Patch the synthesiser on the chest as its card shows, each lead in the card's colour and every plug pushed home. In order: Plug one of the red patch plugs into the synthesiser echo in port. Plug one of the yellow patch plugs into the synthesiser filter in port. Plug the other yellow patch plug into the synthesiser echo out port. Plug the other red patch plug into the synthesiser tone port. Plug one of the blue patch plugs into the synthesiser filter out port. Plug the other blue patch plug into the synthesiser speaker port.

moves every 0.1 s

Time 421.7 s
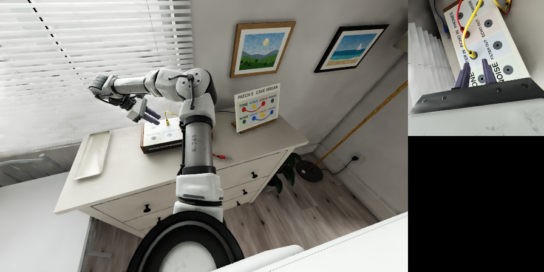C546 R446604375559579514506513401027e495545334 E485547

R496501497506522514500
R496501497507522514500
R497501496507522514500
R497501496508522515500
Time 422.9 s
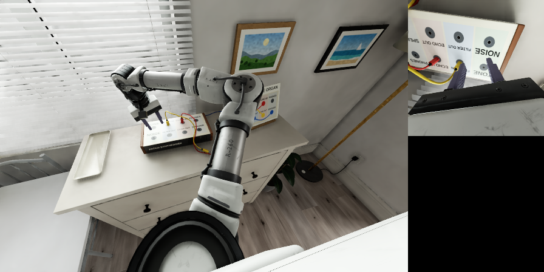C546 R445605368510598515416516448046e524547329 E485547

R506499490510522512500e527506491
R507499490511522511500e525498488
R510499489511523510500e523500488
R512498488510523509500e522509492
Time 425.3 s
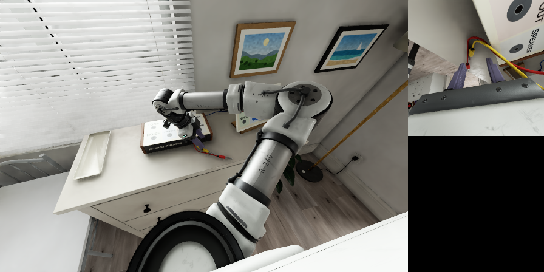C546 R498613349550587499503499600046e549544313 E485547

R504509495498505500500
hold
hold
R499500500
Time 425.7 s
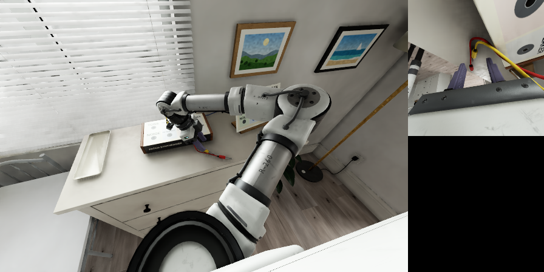C546 R499615348550587496508501600046e550545313 E485547

hold
hold
hold
R503505500500499501492
R506511500500498502500
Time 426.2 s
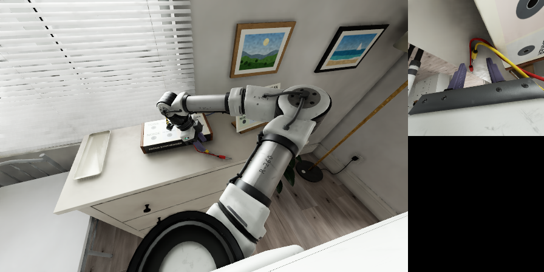C546 R499617348549587496506501600045e550545313 E485547

R506516499501498502500
R504517499501498502500
R501514500
R500510500
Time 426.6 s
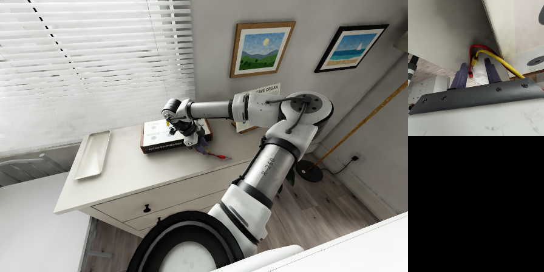C546 R501623348548588498504500600038e553549312 E485547

R500505500
R500502500
hold
R500500500500500500461
hold
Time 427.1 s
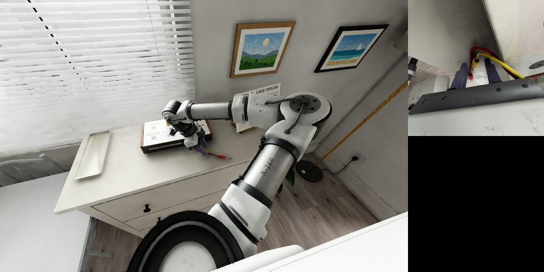C546 R501624348548588498504500600038e553549312 E485547

hold
hold
hold
hold
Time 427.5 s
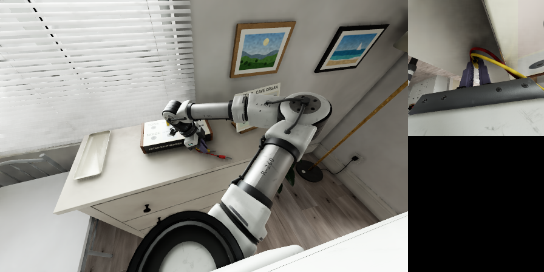C546 R501624348548588498504500600012e552549312 E485547

hold
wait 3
R499494500500500502500
R499487500500501505500
R499485500501503510500
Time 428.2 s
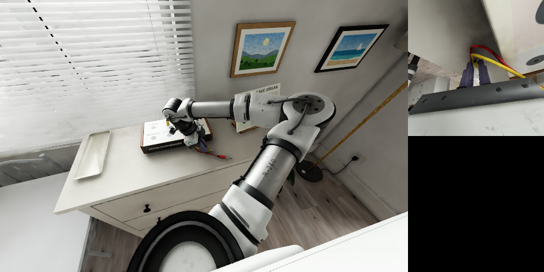C546 R501621348545589498505500600012e554548311 E485547

R498486500502504514500
R495488500502504516500
R492488501502505517500
R489488502503505518500e519516483
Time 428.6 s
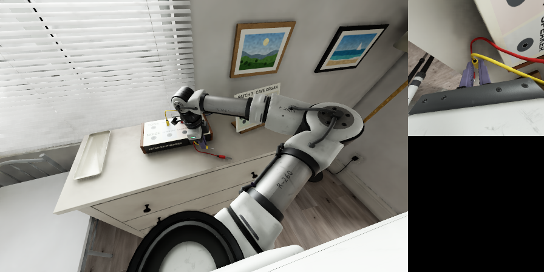C546 R499616348524597499511499599012e562551303 E485547

R487487502503505518500
R484486502503505518500
R481484503503505518500
R478484505504505518500
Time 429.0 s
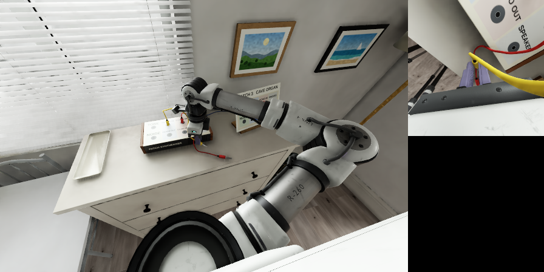C546 R492609349498600503519498598012e568557297 E485547

R477483507504505518500
R477482510504505518500
R477481511504505519500
R478481513504505518500
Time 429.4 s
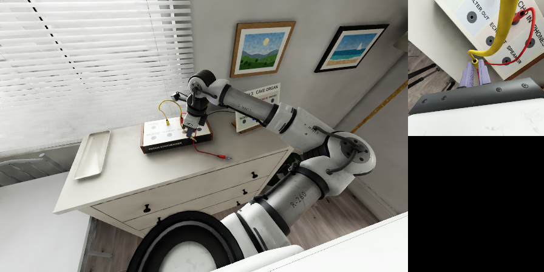C546 R483602353472596509526498596012e571563296 E485547

R480481515504505518500
R483482516504505518500
R486482516505505518500
R491484515505505518500e506529494
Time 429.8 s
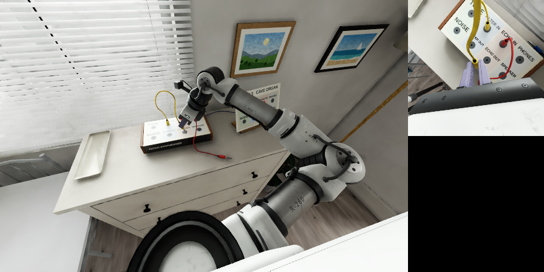C546 R475594359450585518533500594012e572571295 E485547

R496487514505505518500
R500494512505505516500
R503500510505505514500
R503510507504504511500
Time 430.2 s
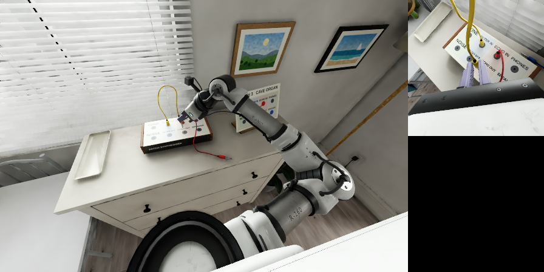C546 R475591364433569528540502592012e575585291 E485547

R502518505502503508500
R501518503
R501513501
R500507500
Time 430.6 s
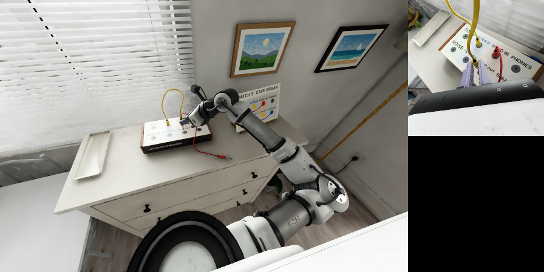C546 R476598366429564531542503591012e575593287 E485547

hold
hold
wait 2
R501501500
R502502500500500501500
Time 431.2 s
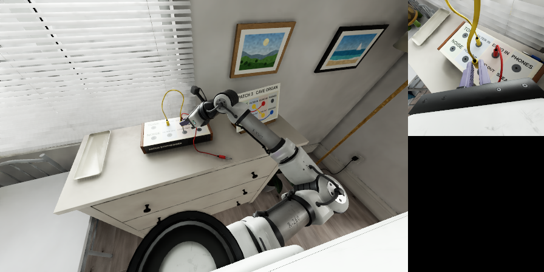C546 R476598366430564531542503591012e575593287 E485547

R502503500
R502504500500500501500
R502505500
R502506500
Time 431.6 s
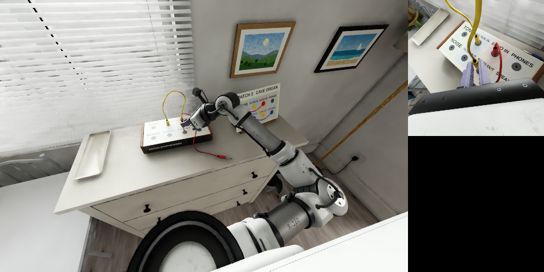C546 R477600366429563531542504591012e576595286 E485547

R501506500
R500506500
R500506500
R500506500
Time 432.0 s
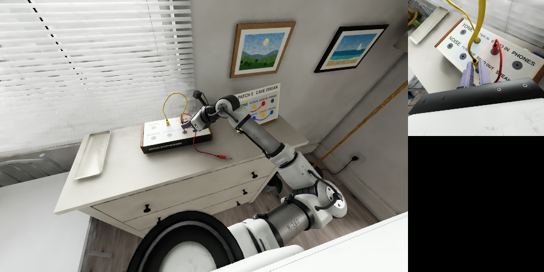C546 R477603366429563531542503591012e576597285 E485547

R500506500
R500506500
R500506500
R499508500
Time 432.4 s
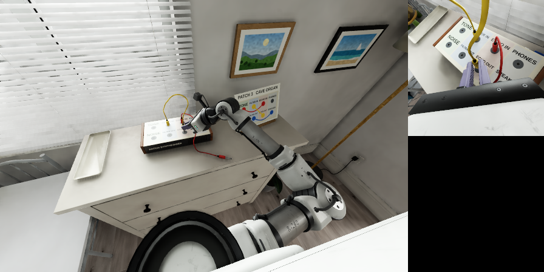C546 R477604366428562531542503591012e575598284 E485547

R499510500
R499510500
R499510500
R498511500
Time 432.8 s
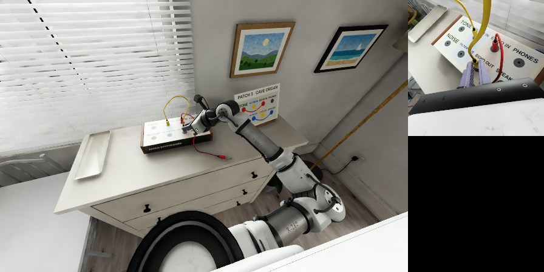C546 R477606366428562532542503591012e575600284 E485547

R498512500499500499500
R498514500
R498515501498500499500
R498514501
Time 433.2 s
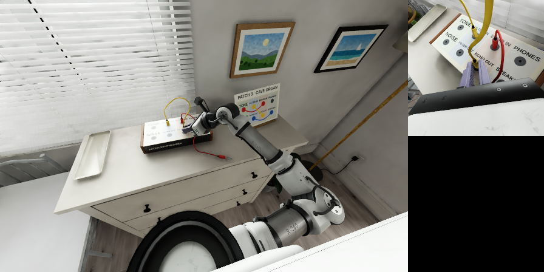C546 R477608366428561532543503590013e575602282 E485547

R498513501499500499500
R498513501
R498515501499499499500
R498517501
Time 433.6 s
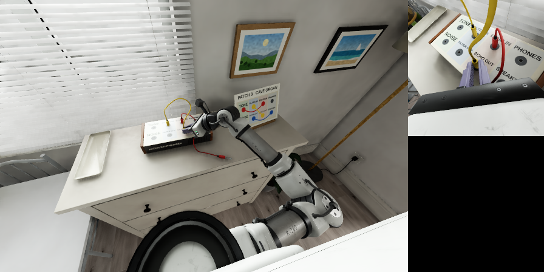C546 R477610366427559534543502590013e575604281 E485547

R498518501498500498500
R498518501498500498500
R498517501
R498518501498500498500
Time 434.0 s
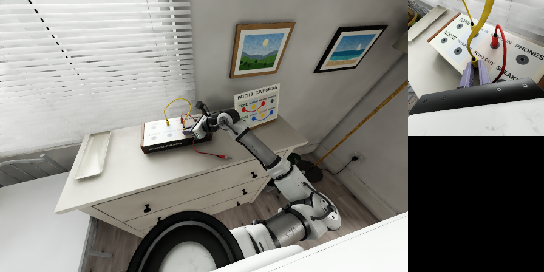C546 R477611367426558534543501590013e575606281 E485547

R498520501497500499500
R500502502499500500500
hold
hold
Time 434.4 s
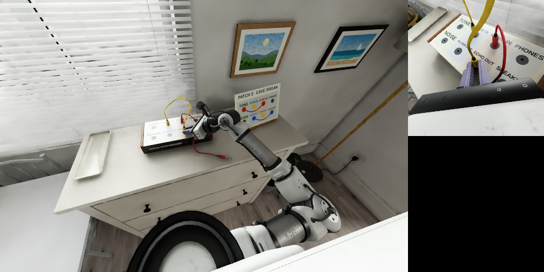C546 R477611366425557534542501591012e575606279 E485547

hold
hold
R500500502
R500499502
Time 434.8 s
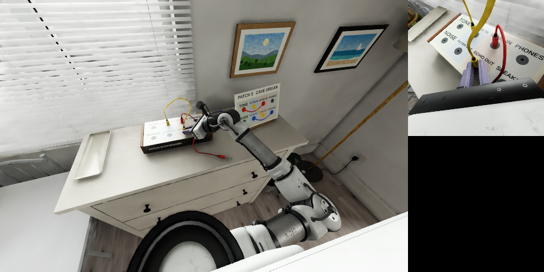C546 R477611366425557534542501591012e575606279 E485547

hold
R500498502
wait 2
R500500500500500500500
hold
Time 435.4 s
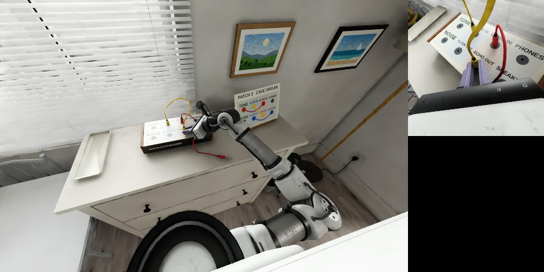C546 R477611366426558534542501591012e575606280 E485547

hold
hold
R500500500500500500515
hold
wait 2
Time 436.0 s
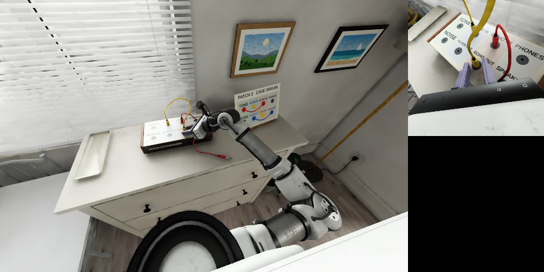C546 R477611366426558534542501591027e575606280 E485547

hold
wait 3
R506494498
R513487496
R520480492501501497500
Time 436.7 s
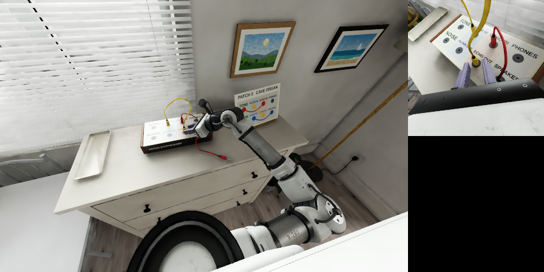C546 R481608365426558534542501591027e576605278 E485547

R524479489502500493500
R523481488501499487500
R520487490499498483500
R517491491498496481500
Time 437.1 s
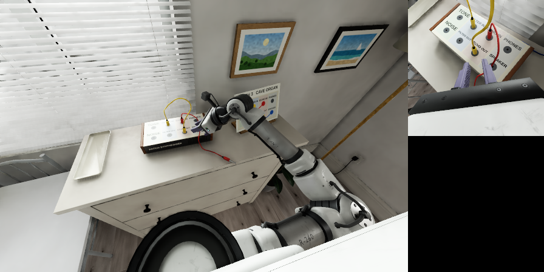C546 R490600360438571533540492591027e580592275 E485547

R516494492497496481515
R516497491497496481500
R516501490497497480500
R515505490496497480500
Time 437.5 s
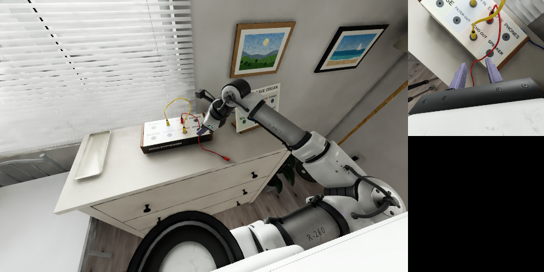C546 R496600356459587527532486594042e580576277 E485547

R514507490496498481500
R513510490496498481500e494473508
R513512489496498480500e493475509
R513513489495498480500e491474511
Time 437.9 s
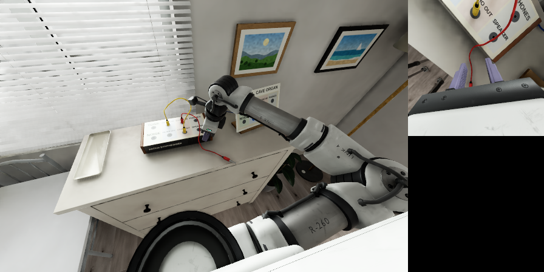C546 R502604352485597521525484595042e578564280 E485547

R513513490495498481500
R512513491495498481500
R512512490495498481500
R512510490495498481500
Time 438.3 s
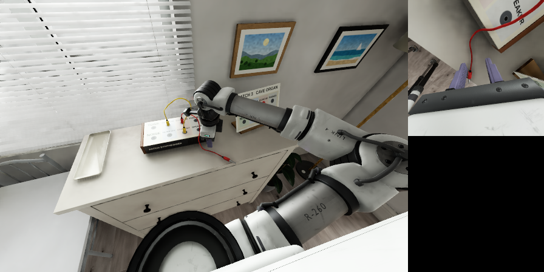C546 R507609348511598513518485597042e574553285 E485547

R512509491495498481500
R511507492494498481500
R510506492494498481500
R510504492495498481500
